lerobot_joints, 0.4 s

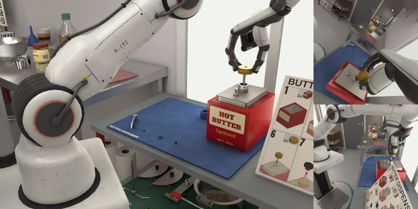R joints -9 50 43 -7 122 -152, 680 220 266, 1 1 -100, -50 86 0, 40, tips 22 34 177, 34 95 178, 9 95 178, -15 61 79, -31 60 72. Torso joints 508. Base. Camera 69 -598 552, 32 86 -39, 93 -35 -3
{"j1.pos": -9.1, "j2.pos": 50.1, "j3.pos": 43.5, "j4.pos": -7.5, "j5.pos": 122.4, "j6.pos": -152.0, "grip.pos": 29, "thumb_x.pos": 21.6, "thumb_y.pos": 34.3, "thumb_z.pos": 176.5, "index_x.pos": 34.1, "index_y.pos": 95.1, "index_z.pos": 177.8, "middle_x.pos": 8.9, "middle_y.pos": 95.3, "middle_z.pos": 177.7, "ring_x.pos": -14.6, "ring_y.pos": 60.7, "ring_z.pos": 79.1, "little_x.pos": -31.2, "little_y.pos": 59.6, "little_z.pos": 71.9, "t1.pos": 507.6, "forward.pos": 0.0, "left.pos": 0.0, "turn_left.pos": 0.0}

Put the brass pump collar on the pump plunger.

{"j1.pos": -9.1, "j2.pos": 50.0, "j3.pos": 45.0, "j4.pos": -6.4, "j5.pos": 120.5, "j6.pos": -151.7, "grip.pos": 18, "thumb_x.pos": 23.1, "thumb_y.pos": 50.9, "thumb_z.pos": 173.2, "index_x.pos": 32.5, "index_y.pos": 84.9, "index_z.pos": 175.2, "middle_x.pos": 8.7, "middle_y.pos": 88.2, "middle_z.pos": 175.4, "ring_x.pos": -14.2, "ring_y.pos": 60.4, "ring_z.pos": 79.5, "little_x.pos": -30.5, "little_y.pos": 59.5, "little_z.pos": 71.9, "t1.pos": 507.7, "forward.pos": 0.1, "left.pos": -0.1, "turn_left.pos": 0.0}
